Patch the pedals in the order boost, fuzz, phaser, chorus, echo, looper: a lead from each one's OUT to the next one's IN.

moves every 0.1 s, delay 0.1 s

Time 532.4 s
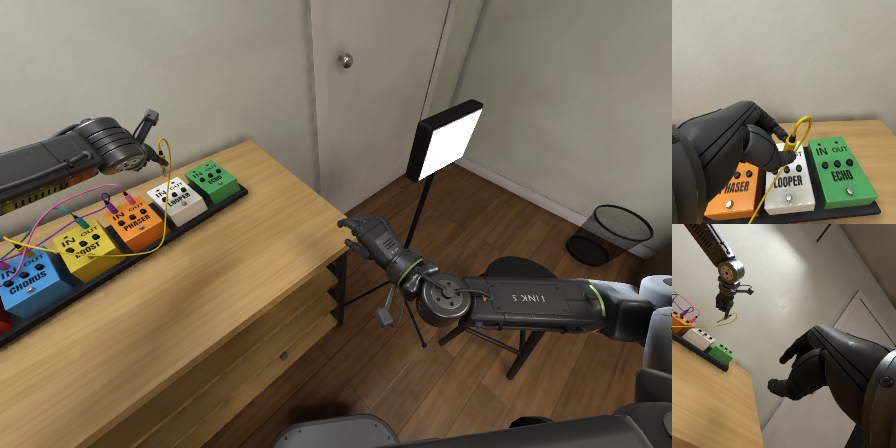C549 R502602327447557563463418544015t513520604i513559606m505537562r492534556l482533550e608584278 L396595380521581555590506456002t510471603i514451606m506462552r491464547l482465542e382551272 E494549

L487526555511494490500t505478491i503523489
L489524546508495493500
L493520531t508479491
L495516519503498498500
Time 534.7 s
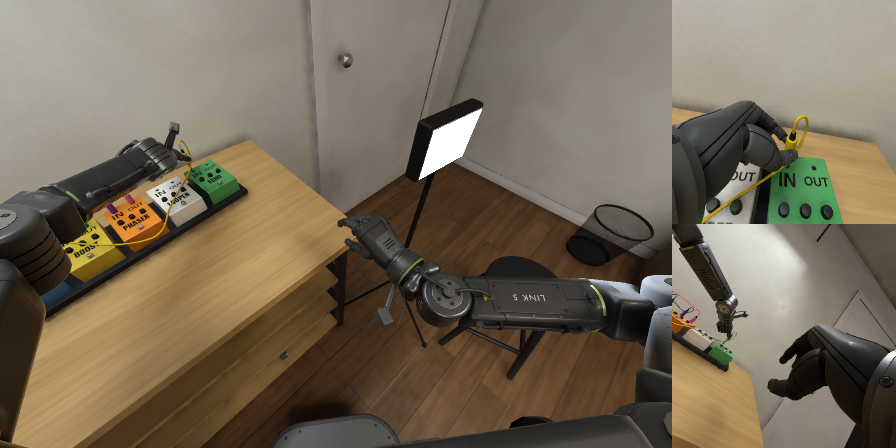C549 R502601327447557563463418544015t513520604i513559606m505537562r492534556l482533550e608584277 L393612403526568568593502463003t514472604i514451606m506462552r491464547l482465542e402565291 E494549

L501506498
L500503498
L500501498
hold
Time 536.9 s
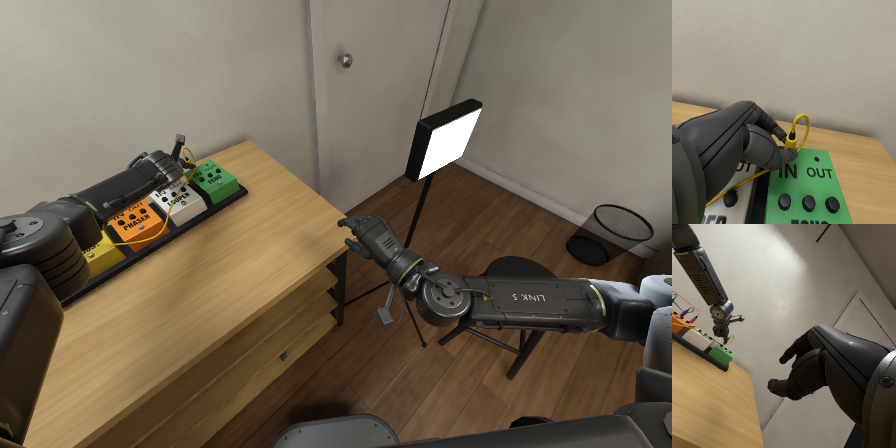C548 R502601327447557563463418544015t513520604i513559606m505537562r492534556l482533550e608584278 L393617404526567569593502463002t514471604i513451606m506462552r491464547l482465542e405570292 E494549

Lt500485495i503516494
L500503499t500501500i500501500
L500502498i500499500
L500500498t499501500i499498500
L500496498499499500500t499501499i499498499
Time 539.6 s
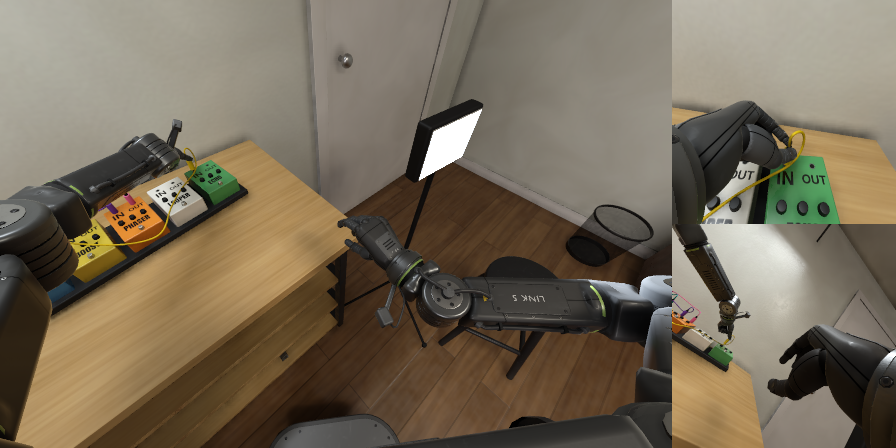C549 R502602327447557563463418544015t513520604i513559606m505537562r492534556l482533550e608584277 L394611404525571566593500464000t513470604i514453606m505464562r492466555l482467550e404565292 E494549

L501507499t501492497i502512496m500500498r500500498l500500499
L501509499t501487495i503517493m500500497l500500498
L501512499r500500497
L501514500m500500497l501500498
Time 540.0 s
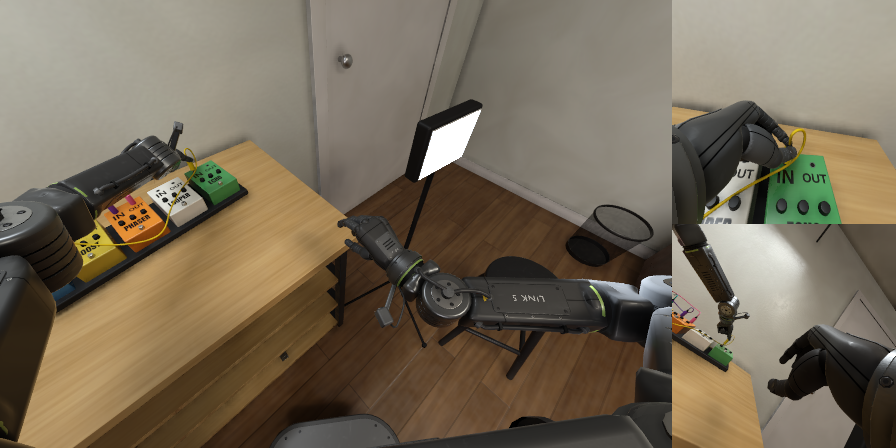C548 R502602327447557563463418544015t513520604i513559606m505537562r492534556l482533550e608584278 L394612404525571566593501464000t514469604i514455605m505464561r492466554l482467549e405566293 E494549

L501515500m500500497r500500498l501500498
L501513500t500487495r500500498
Lm500500497r500500498l500500498
L501509499
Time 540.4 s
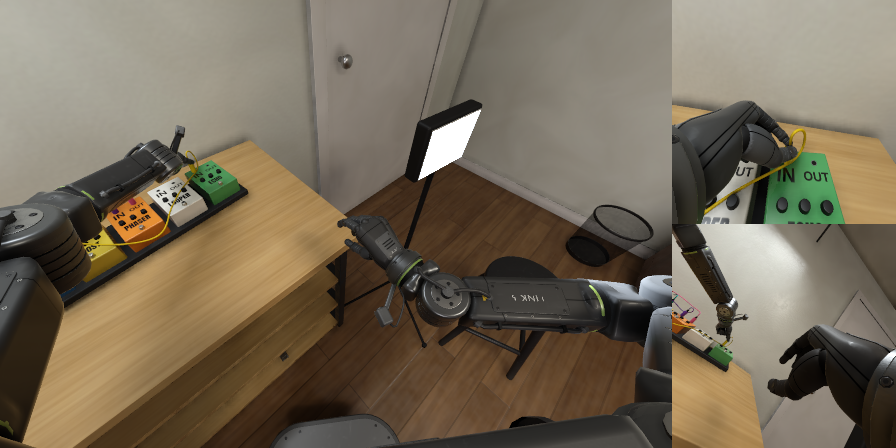C548 R502602327447557563463418544015t513520604i513559606m505537562r492534556l482533550e608584278 L394615405525570566593501464000t514469604i514455605m505464557r492466552l483467547e406567294 E494549

L501509500m500500498r500500498l500500498
hold
Lm500499498r500500498l500499498
hold
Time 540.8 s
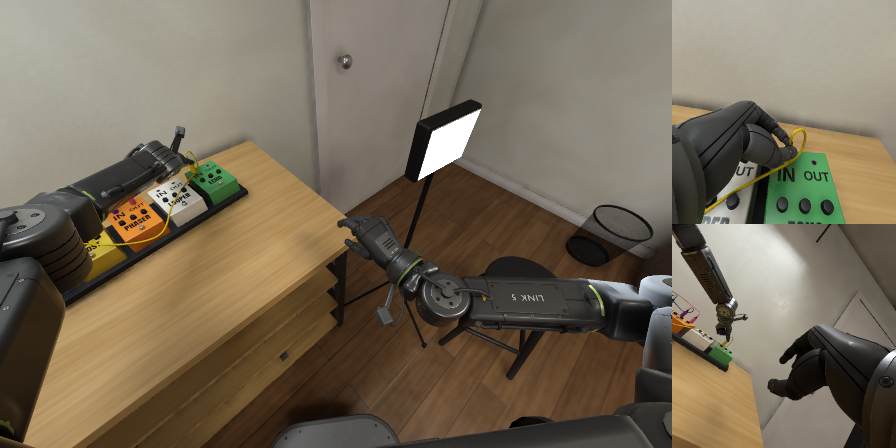C548 R502602327447557563463418544015t513520604i513559606m505537562r492534556l482533550e607584279 L394615405525570567593501464000t514469604i514455605m505463554r492466549l482466544e406568294 E494549

hold
L502510500r500499499l500499499
L502511500
L502512500
L502513500
Lr499499499
hold
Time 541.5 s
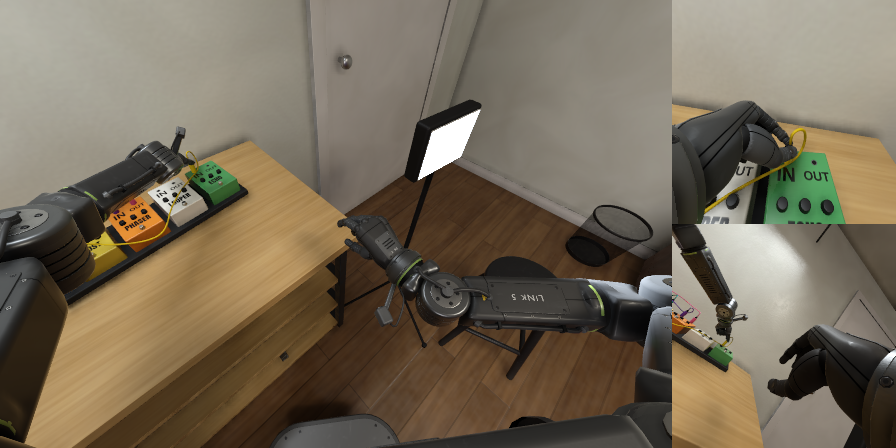C548 R502602327447557563463418543015t513520604i513559606m505537562r492534556l482533550e607584279 L394615405525570567593501464000t515469604i515455605m505462553r492465548l482465543e407568295 E494549

hold
hold
Le504513500
Le504518498
Le505523497
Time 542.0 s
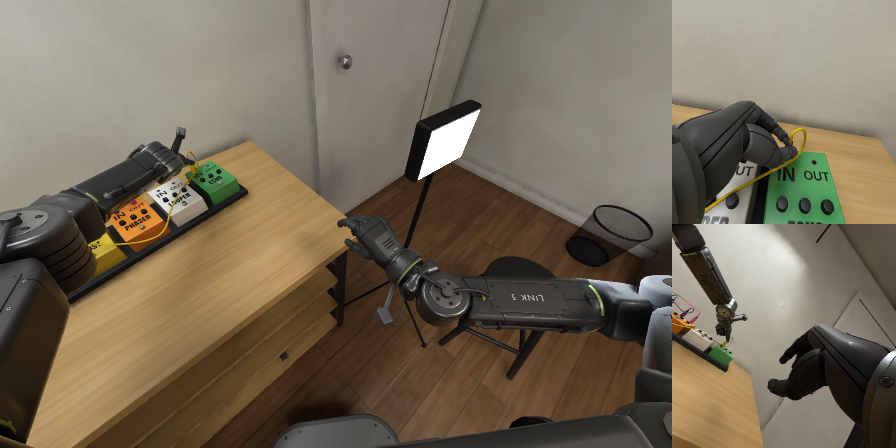C548 R502602327447557563463418543015t513520604i513559606m505537562r492534556l482533550e607584279 L394615405525570567593501464000t515468604i515455605m505462553r491464547l482465543e407569295 E494549

Le507523498
Le508522498
Le510521499
Le512521499
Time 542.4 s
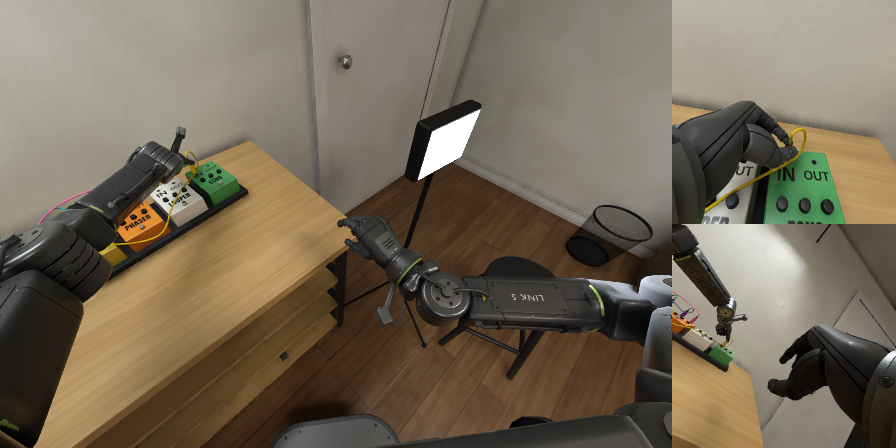C548 R502601327447557563463418543015t513520604i513559606m505537562r492534556l482533550e608584279 L394615405525570567593501464000t515468604i515455605m505462553r491464547l482465543e407576293 E494549

Le514521500
Le515520501
Le516518501
hold
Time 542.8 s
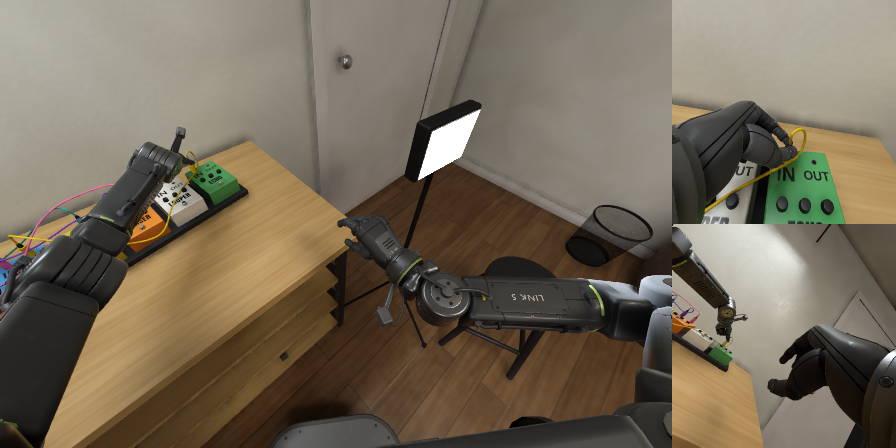C548 R502601327447557563463418544015t513520604i513559606m505537562r492534556l482533550e608584279 L394615405525570567593501464000t515468604i515454605m505462553r491464547l482465543e411582293 E494549

hold
hold
hold
L501511500
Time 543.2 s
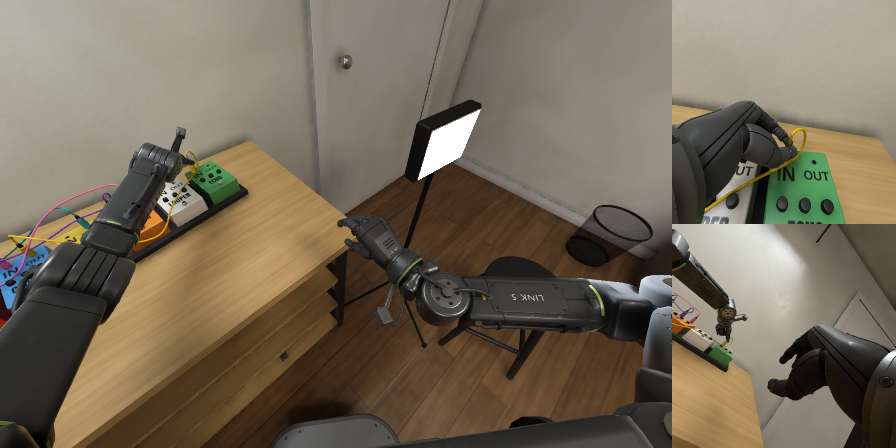C548 R502601327447557563463418543015t513520604i513559606m505537562r492534556l482533550e608584279 L394615405525570567593501464000t515468604i515454605m505462553r491464547l482465543e412583293 E494549

L501503498t499490496i501512495r500500501l500500501
L499492494t499499499i500501499m500502503r501502502
L496477484499501501500t499509500i499491500m500500505r500501505l501501504
L495463472501503504500t499512501i499488500m500501508r500501504l501502506
L499455465503507510500t499512501i499487500
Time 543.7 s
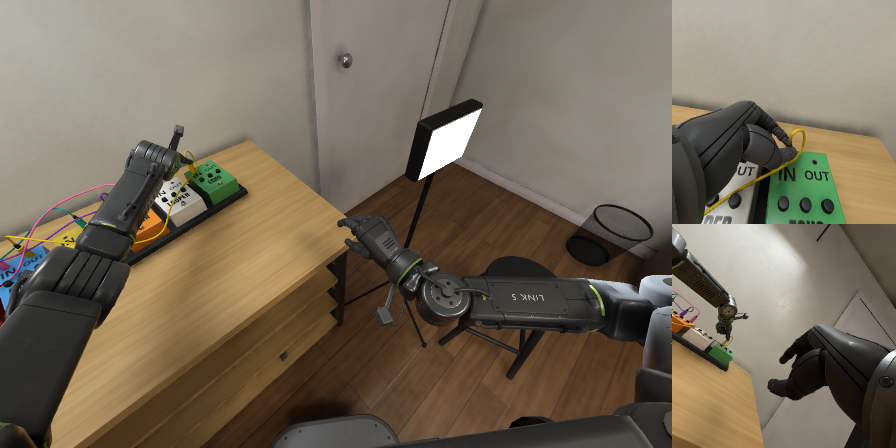C549 R502602327447557563463418544015t513520604i513559606m505537562r492534556l482533550e608584277 L394613403525571566593501464000t513470604i514452605m506464556r492466549l482465544e409584289 E494549

L506458465504510515500t499506500i499493500m500500504r500500502
L515467469504512518500t500502500r500500502
L521475471504513519500i500501500l500500501
L526481469504514519500r500500502l500500501
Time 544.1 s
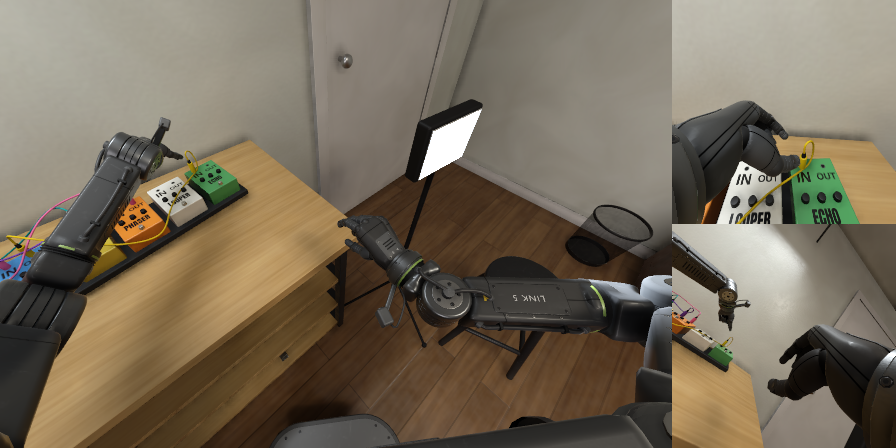C548 R502601327447557563463418544015t513520604i513559606m505537562r492534556l482533550e608584278 L395599393521572566589515456015t513480604i513441605m506464562r491466553l482467549e397587279 E494549

L528485467505514519500
L529488466505514519500
L529491466505513519500r500500501
L529493466504513519500
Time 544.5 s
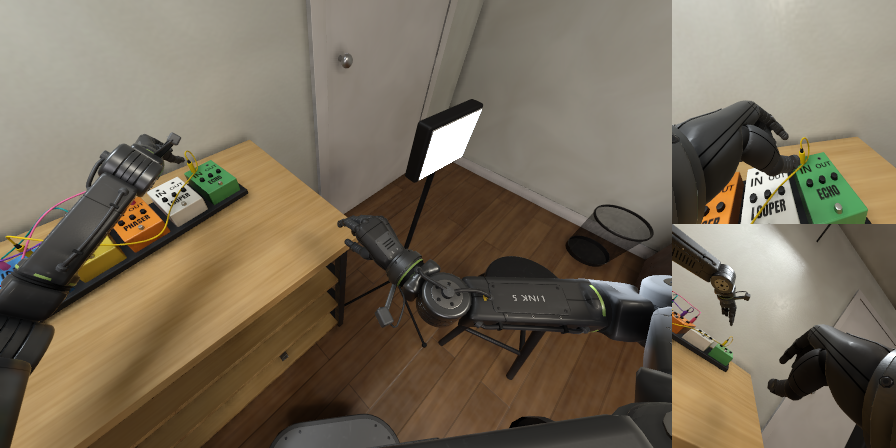C549 R502601327447557563463418544015t513520604i513559606m505537562r492534556l482533550e608584278 L403594382515572568575536445015t513480604i513441605m506463562r491466555l482467550e390589269 E494549

L530494465504513519500e483497476
L530495465504514519500
L529496465505514520500
L529496465505514520500
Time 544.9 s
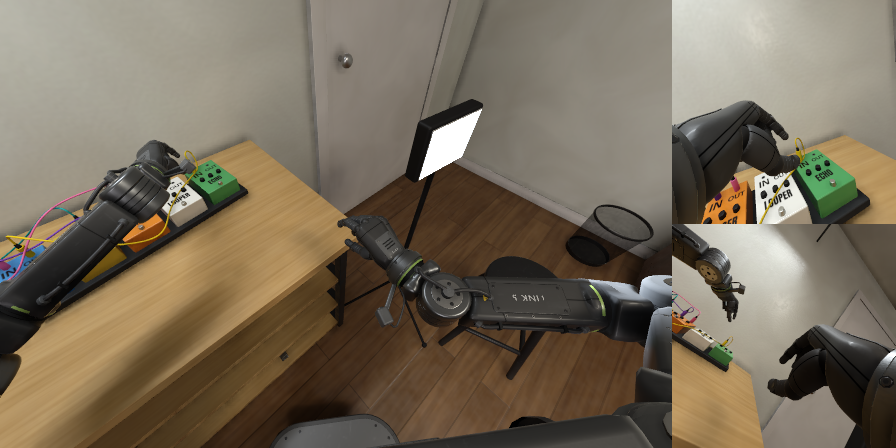C549 R502601327447557563463418544015t513520604i513559606m505537562r492534556l482533550e608584278 L412592371509571570557553438015t513480604i513441605m506463562r491466555l482467550e384589261 E494549

L529497465505514520500
L530496465504513519500
L530497465504513519500
L530497465504513519500
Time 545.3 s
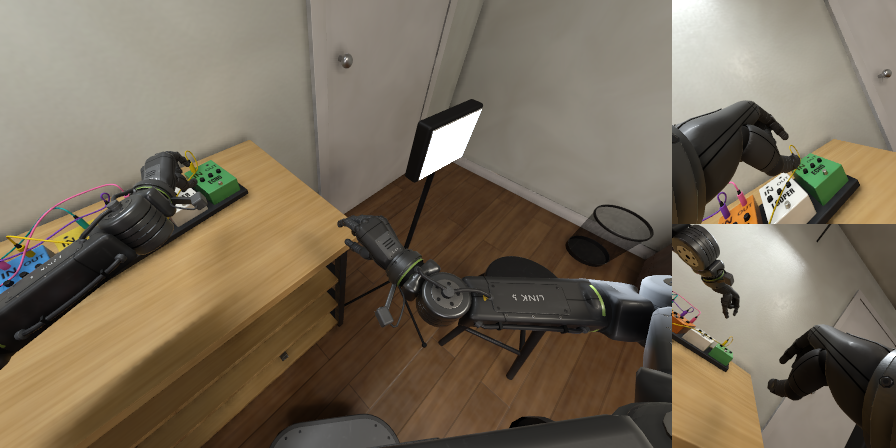C548 R502601327447557563463418544015t513520604i513559606m505537562r492534556l482533550e608584278 L421590360504569573534567434015t513480604i513441605m506463562r491466555l482467550e380588254 E494549

L529497465505513519500
L527497467504512517500e491491487
L525497470503510513500e493492490
L517498479502506508500
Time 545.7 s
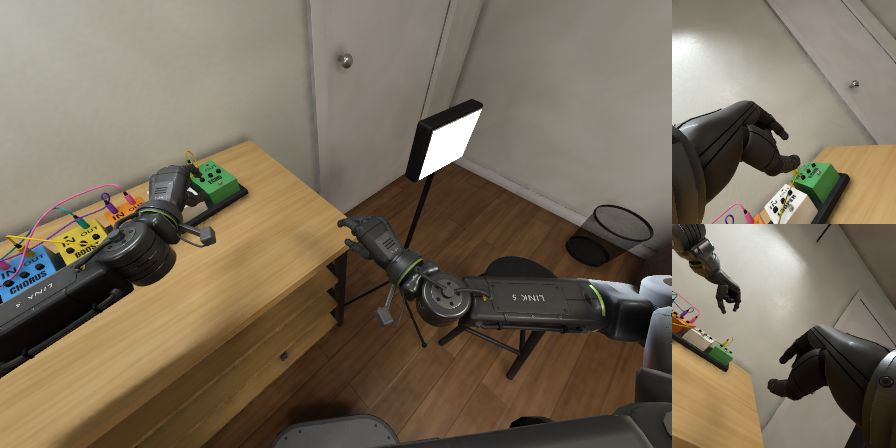C548 R502601327447557563463418544015t513520604i513559606m505537562r492534556l482533550e608584278 L431589349500565576509575435015t513480604i513441605m506463562r491466555l482467550e377586249 E494549

L510499488
hold
hold
hold
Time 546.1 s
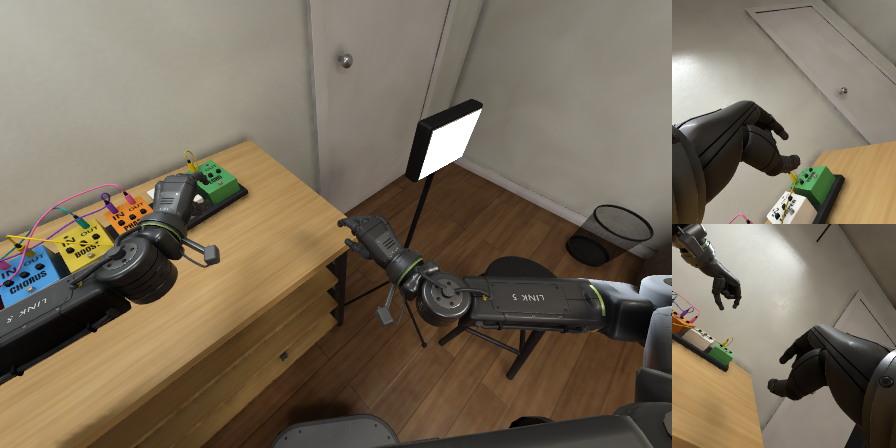C548 R502601327447557563463418544015t513520604i513559606m505537562r492534556l482533550e608584278 L435589344500564577500577436015t513480604i513441605m506463562r491466555l482467550e376585247 E494549

L500499499
hold
E492498
E470492
E438484
E403476
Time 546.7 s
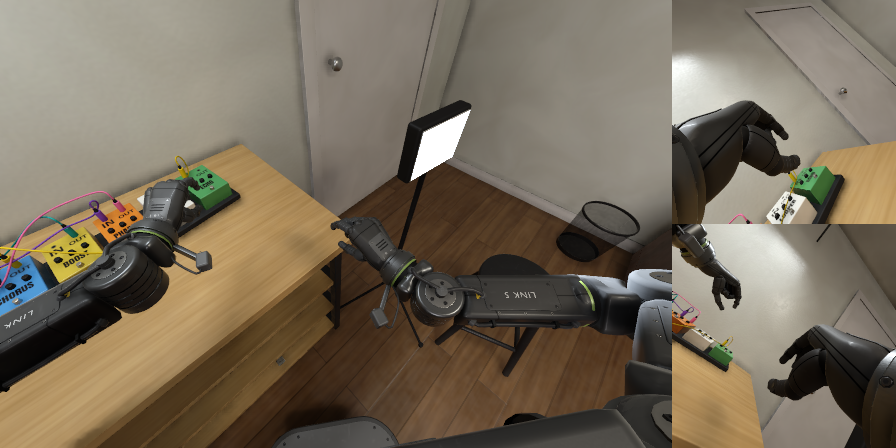C547 R493602327441557557459418540015t513520604i513559606m505537562r492534556l482533550e603585288 L424589337492564576507577436015t513480604i513441605m506463562r491466555l482467550e375585235 E488548

E375469
E359465
E358464
E371467
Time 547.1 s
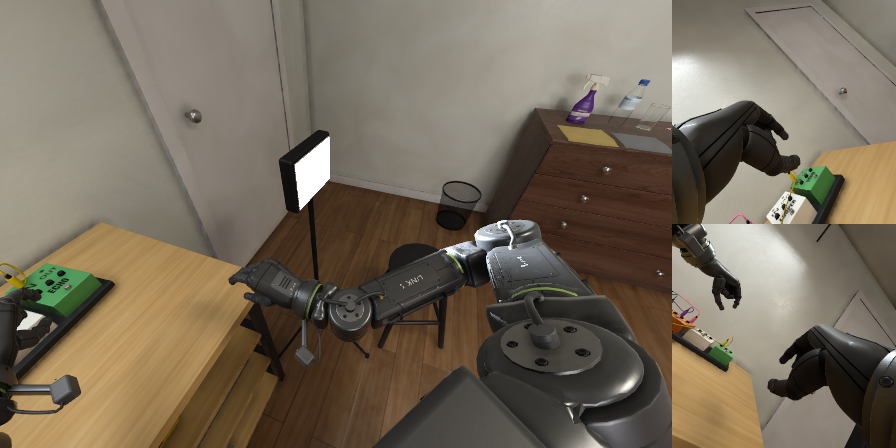C540 R449605313422557525446418517015t513520604i513559606m505537562r492534556l482533550e564587328 L383592291459564565535577446015t513480604i513441605m506463562r491466555l482467550e385588178 E461541

E397474
E433483
hold
hold
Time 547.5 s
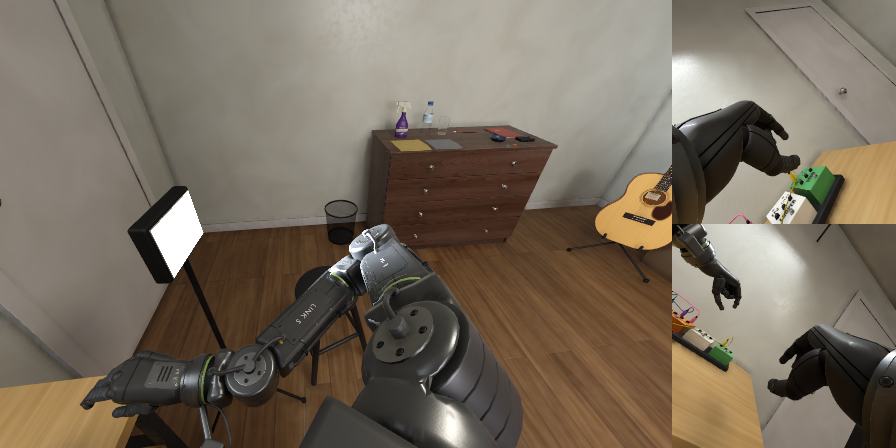C534 R418607285418557490443418494015t513520604i513559606m505537562r492534556l482533550e517590347 L367594239436564542554577465015t513480604i513441605m506463562r491466555l482467550e415590136 E437535

hold
hold
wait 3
B499502504
B497506512
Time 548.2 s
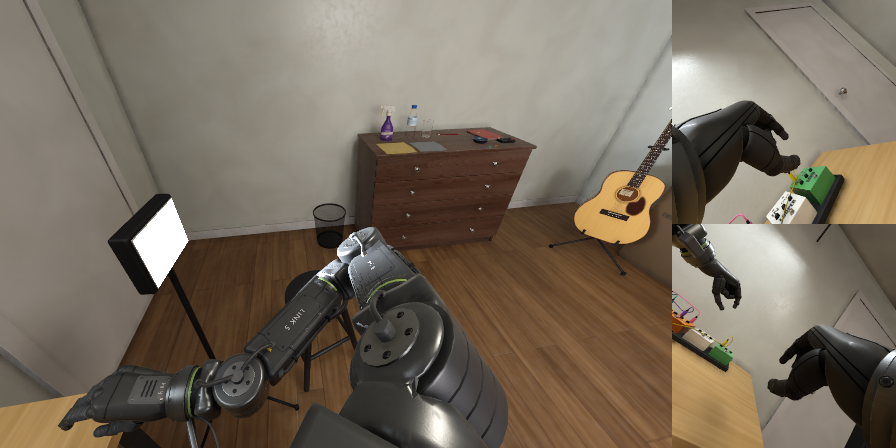C534 R416607283419557488444418492015t513520604i513559606m505537562r492534556l482533550e513590347 L366595235435564540555577467015t513480604i513441605m506463562r491466555l482467550e418590134 E436534

B495511522
L501499497500500500500 B492516532
B490521541
B487526550
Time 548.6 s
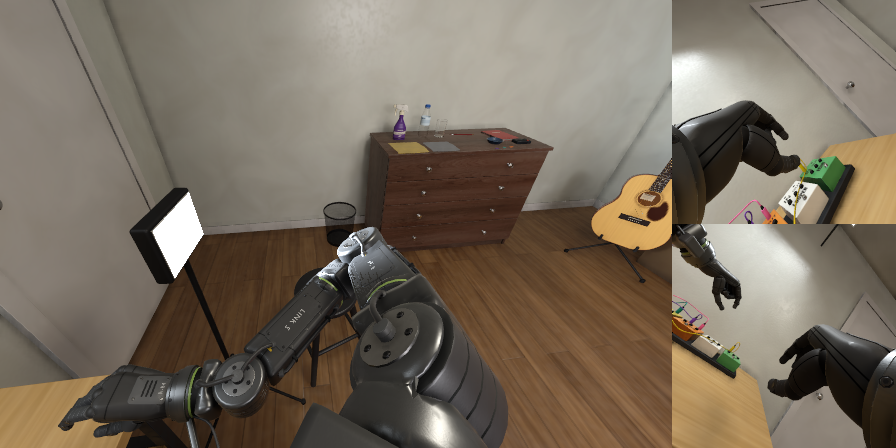C534 R417607283419557488444418492015t513520604i513559606m505537562r492534556l482533550e514590346 L367594235435564540555577466015t513480604i513441605m506463562r491466555l482467550e417590133 E436534

B485529558
B483532566
B482535572
B480538577
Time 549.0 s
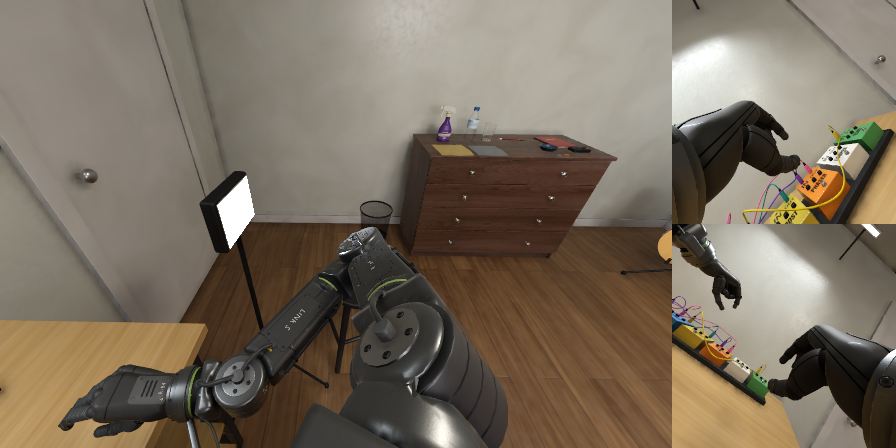C534 R417607283419557488444418492015t513520604i513559606m505537562r492534556l482533550e514590347 L367594235435564540555577466015t513480604i513441605m506463562r491466555l482467550e418590134 E436534

B479540580
B478541583
B478541584
B477541585
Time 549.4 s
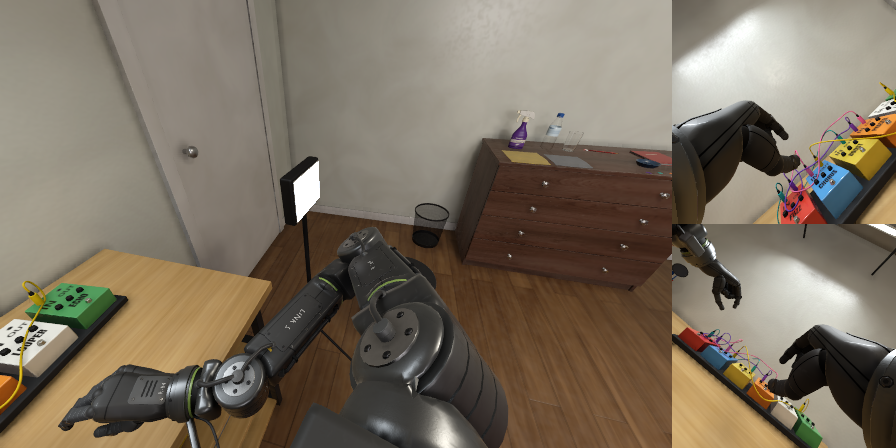C534 R417607283419557488444418492015t513520604i513559606m505537562r492534556l482533550e514590347 L367595235435564540555577466015t513480604i513441605m506463562r491466555l482467550e418590134 E436534

B478541583
B478540581
B480538577
B481535572
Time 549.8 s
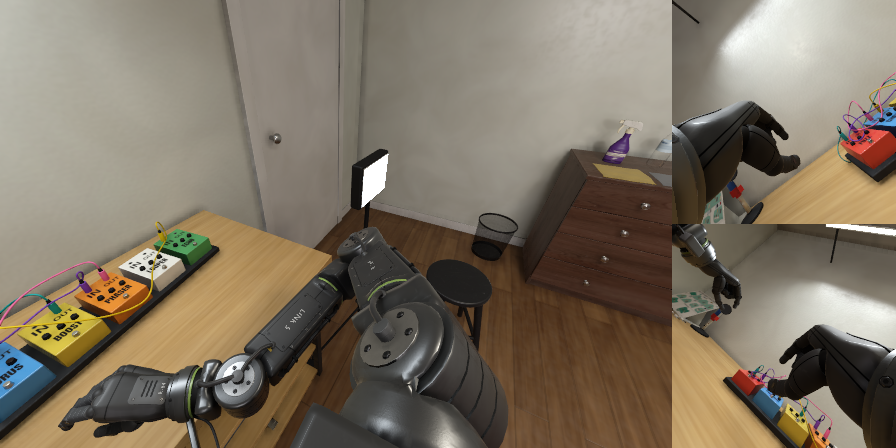C534 R417607283419557488444418492015t513520604i513559606m505537562r492534556l482533550e514590347 L367595235435564540555577466015t513480604i513441605m506463562r491466555l482467550e418590134 E436534

B483532565
B485529558
B488525550
B490521542
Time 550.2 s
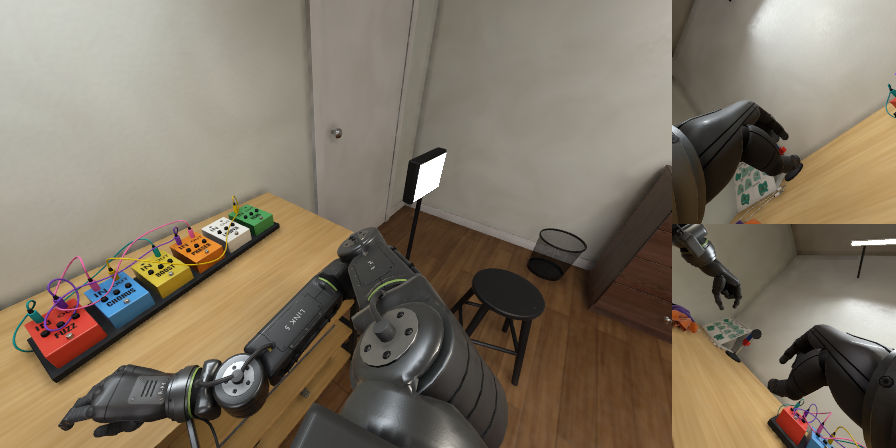C534 R417607283419557488444418492015t513520604i513559606m505537562r492534556l482533550e514590348 L367595235435564540555577466015t513480604i513441605m506463562r491466555l482467550e417590135 E436534

B492516533
B494511523
B497506512
B501503506
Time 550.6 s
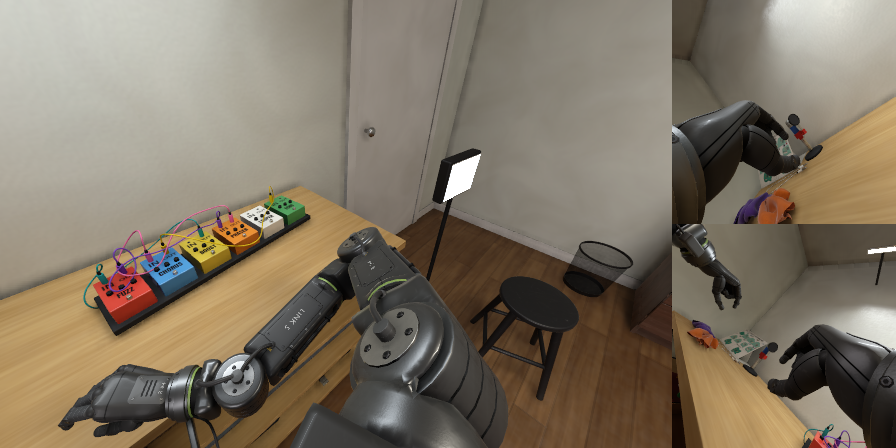C534 R416607284419557488443418492015t513520604i513559606m505537562r492534556l482533550e514590348 L367595235435564540555577466015t513480604i513441605m506463562r491466555l482467550e418590135 E436534

B505502508
B511504518
B516507529
B522509539
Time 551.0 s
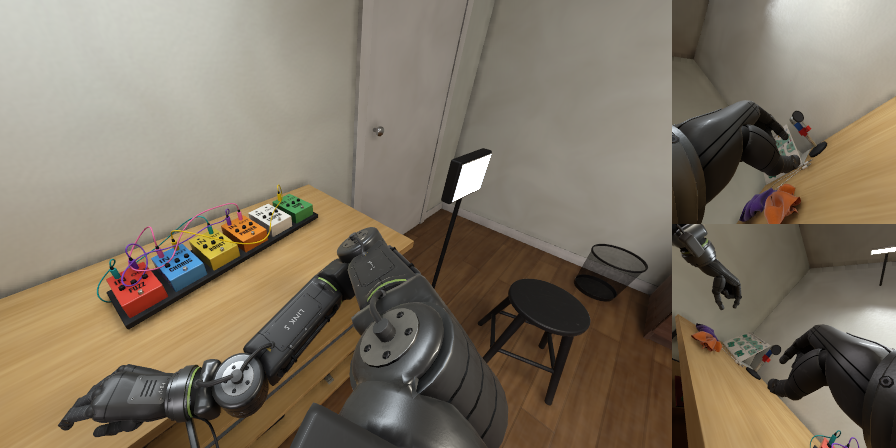C534 R416607283419557488444418492015t513520604i513559606m505537562r492534556l482533550e513590347 L366594235435564540555577466015t513480604i513441605m506463562r491466555l482467550e416590134 E436534

B526512548
L500500499 B531514556
B535516564
B538517570
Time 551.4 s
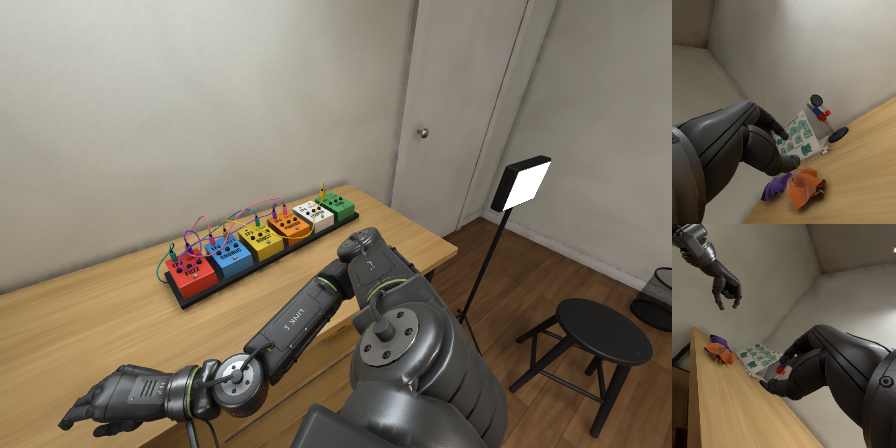C534 R416607283419557488444418492015t513520604i513559606m505537562r492534556l482533550e513590347 L366594235435564540555577466015t513480604i513441605m506463562r491466555l482467550e417590134 E436534

B541519575
B543521579
B545522583
B546522585
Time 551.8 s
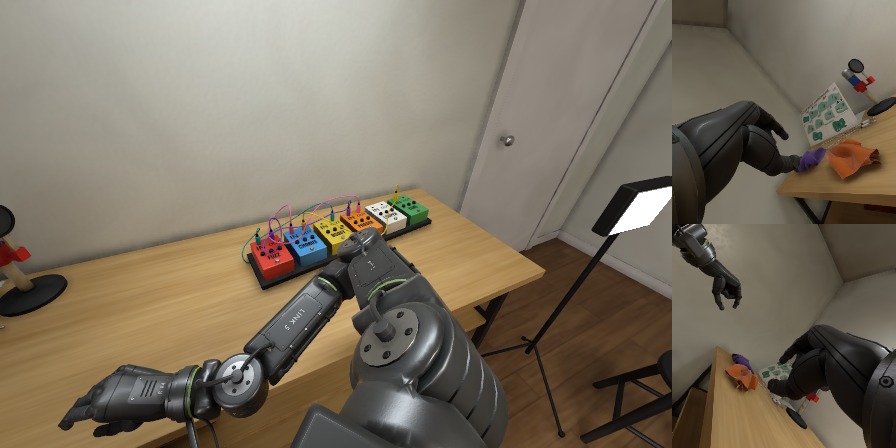C534 R416607283419557488444418492015t513520604i513559606m505537562r492534556l482533550e513590347 L366594235435564540555577466015t513480604i513441605m506463562r491466555l482467550e417590134 E436534

B546522585
B545522583
B544521581
B542520578
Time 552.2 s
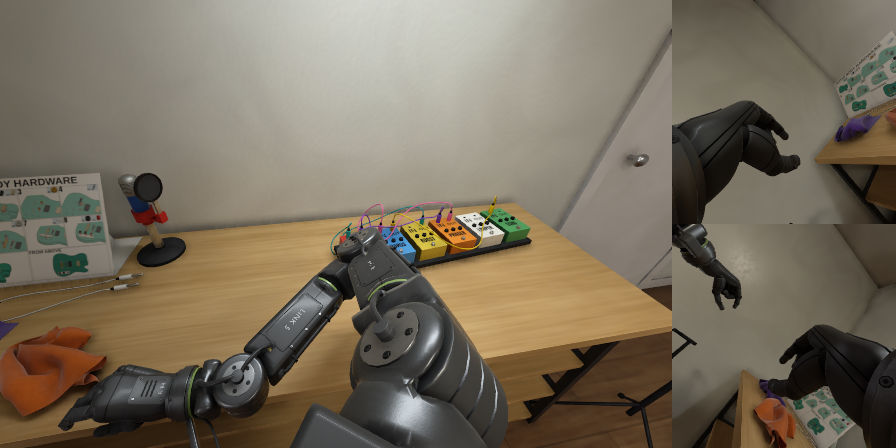C534 R417607283419557488443418492015t513520604i513559606m505537562r492534556l482533550e514590347 L367595235435564540555577466015t513480604i513441605m506463562r491466555l482467550e418590134 E436534

B540519574
B537517568
B533515561
B529513553
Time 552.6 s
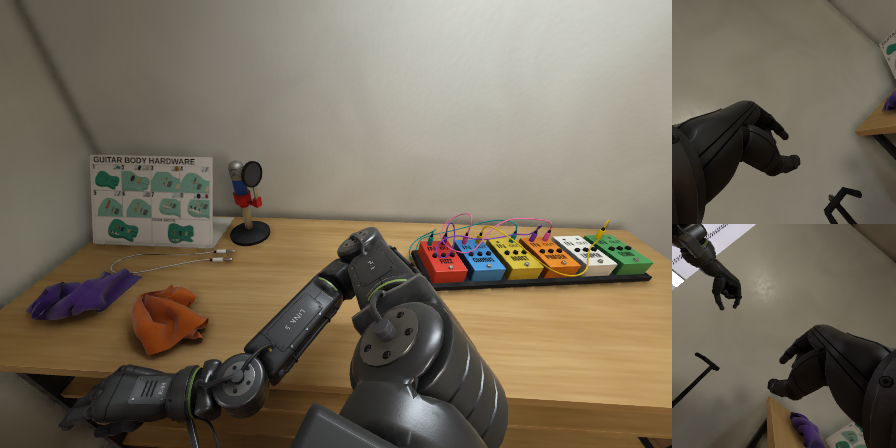C534 R417607283419557488443418492015t513520604i513559606m505537562r492534556l482533550e514590347 L367595235435564540555577466015t513480604i513441605m506463562r491466555l482467550e418590134 E436534

B525511544
B520508535
B514506525
B508504515
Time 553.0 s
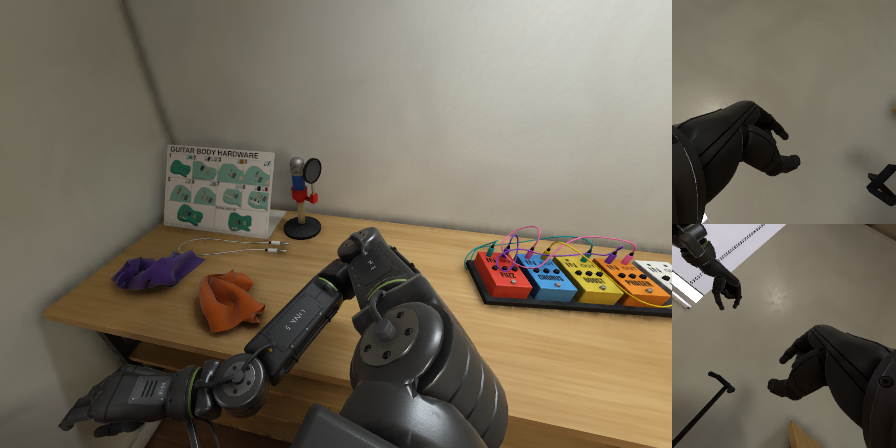C534 R417607283419557488443418492015t513520604i513559606m505537562r492534556l482533550e513590347 L367595235435564540555577466015t513480604i513441605m506463562r491466555l482467550e418590133 E436534

hold
hold
hold
hold
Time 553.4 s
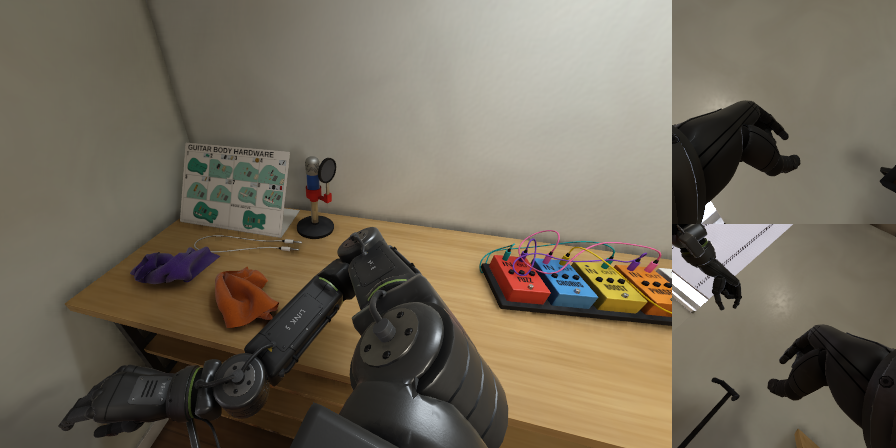C534 R417607283419557488444418492015t513520604i513559606m505537562r492534556l482533550e514590347 L367594235435564540555577466015t513480604i513441605m506463562r491466555l482467550e417590134 E436534

hold
hold
hold
hold
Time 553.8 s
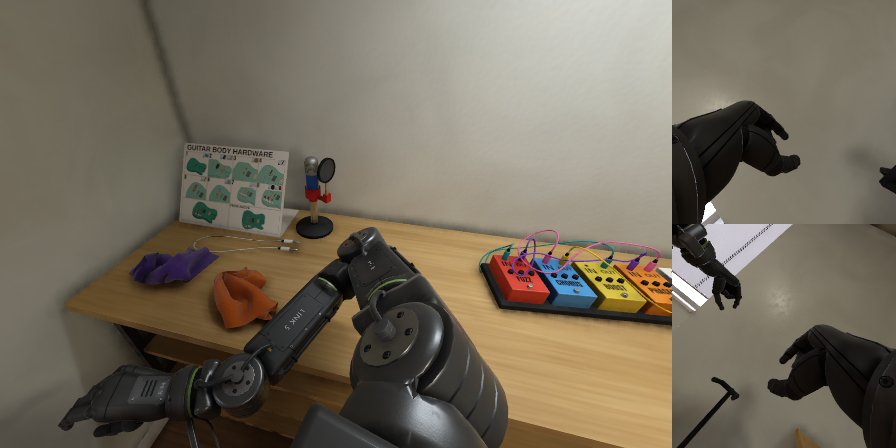C534 R416607283419557488444418492015t513520604i513559606m505537562r492534556l482533550e514590347 L367595235435564540555577466015t513480604i513441605m506463562r491466555l482467550e417590134 E436534

hold
hold
R501494515500502498500
R500489531500505497500
R497485549500510494500
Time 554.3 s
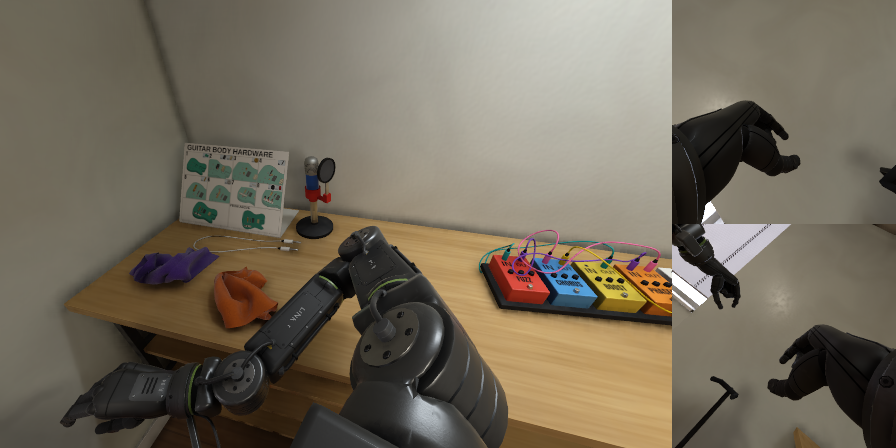C534 R417607285419558489443419492015t513520604i513559606m505537562r492534556l482533550e514589347 L367595235435564540555577466015t513480604i513441605m506463562r491466555l482467550e417590134 E436534

R494484559501515491500
R495485565501518488500
R498487566501520487500
R504489564501521487500
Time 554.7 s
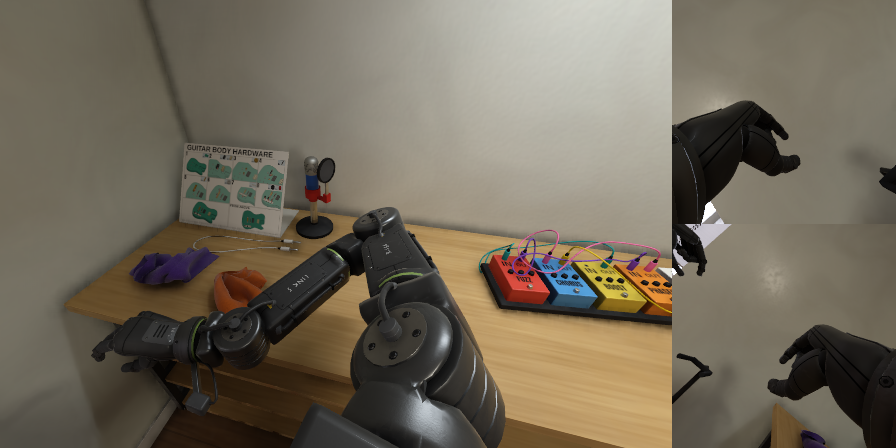C534 R415602305425566502434425502015t513520604i513559606m505537562r492534556l482533550e521580350 L366595235435564540555577466015t513480604i513441605m506463562r491466555l482467550e417590134 E436534

R509491562501521487500
R515493558501521486500
R520494555501521486500
R525496550501521486500
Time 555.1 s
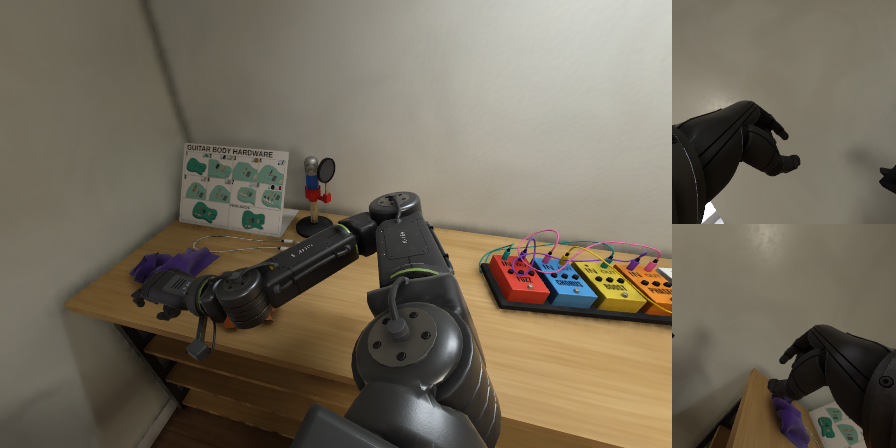C534 R418600326439577519425436518015t513520604i513559606m505537562r492534556l482533550e527572351 L367595235435564540555577466015t513480604i513441605m506463562r491466555l482467550e417590134 E436534

R529497546501521486500
R531498542501521486500
R533498539501521486500
R533499538502521486500
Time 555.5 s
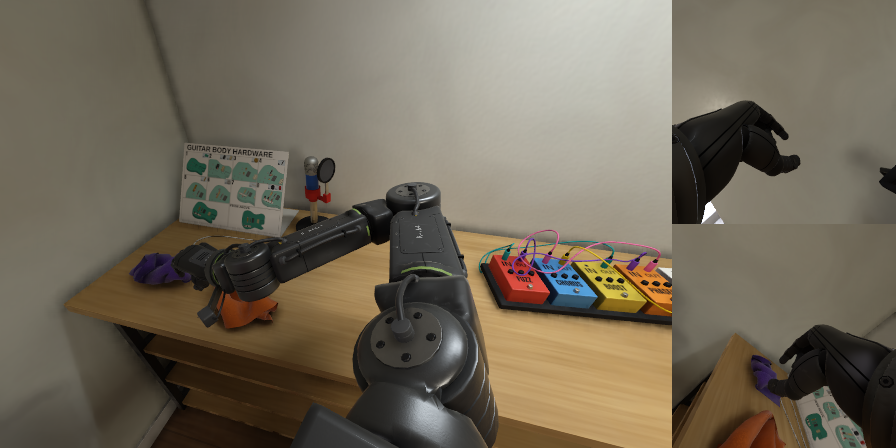C534 R428599342458585532423448536015t513520604i513559606m505537562r492534556l482533550e534566351 L366595235435564540555577466015t513480604i513441605m506463562r491466555l482467550e417590134 E436534

R532499538502521486500
R529499541501522486500
R525499545499522488500
R521499549497523490500
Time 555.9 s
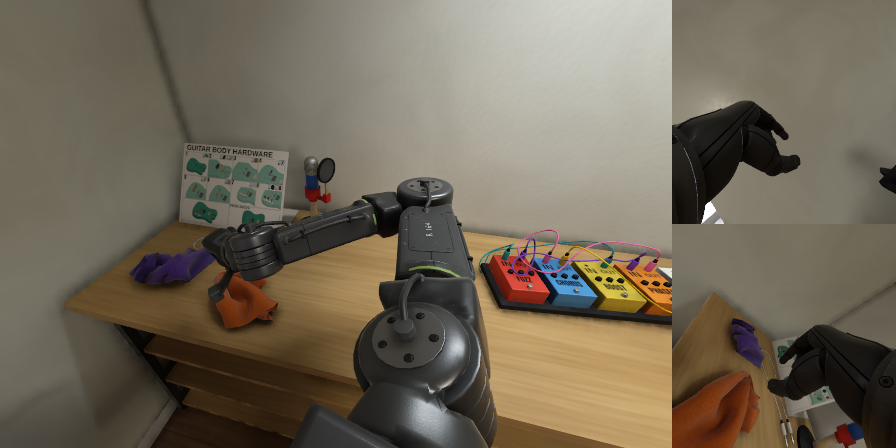C534 R439599356480589540426459554015t513520604i513559606m505537562r492534556l482533550e537564350 L366595235435564540555577466015t513480604i513441605m506463562r491466555l482467550e417590134 E436534

R519499552495523493500
R518499553494524495500
R517499554493524496500e493498503
R517502554493524496500e489499504
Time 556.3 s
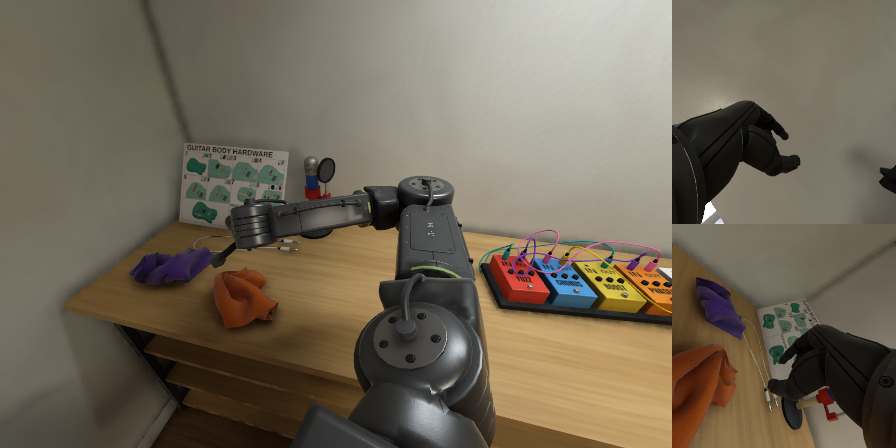C534 R446599373498593537440469574015t513520604i513559606m505537562r492534556l482533550e537563350 L366595235435564540555577466015t513480604i513441605m506463562r491466555l482467550e417590134 E436534

R516505555493524496500e486495504 Le500501500
R516509554494524497500e482493504 Le500503501
R516513554494524497500e479492505
R515518551494524496500e475495506
